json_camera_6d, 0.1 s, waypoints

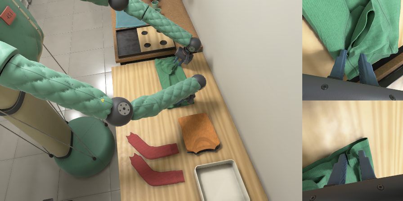R 148 15 1239, -50 54 67, -85 -18 -49, 24. L 178 -261 1407, -38 37 85, -85 -49 -17, 24. Base. Camera 1073, -6 -55 -83
{"right": {"position": [0.148, 0.015, 1.239], "rotation": [0.149, 0.820, -0.553, -0.853, -0.176, -0.491], "gripper": 0.024}, "left": {"position": [0.178, -0.261, 1.407], "rotation": [-0.360, 0.789, -0.497, -0.854, -0.494, -0.165], "gripper": 0.024}, "base": [0.000, 0.000, 0.000]}

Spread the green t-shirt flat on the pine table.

{"right": {"position": [0.159, 0.009, 1.237], "rotation": [0.150, 0.820, -0.552, -0.860, -0.166, -0.482], "gripper": 0.024}, "left": {"position": [0.191, -0.261, 1.400], "rotation": [-0.360, 0.789, -0.497, -0.873, -0.473, -0.118], "gripper": 0.024}, "base": [0.000, 0.000, 0.000]}
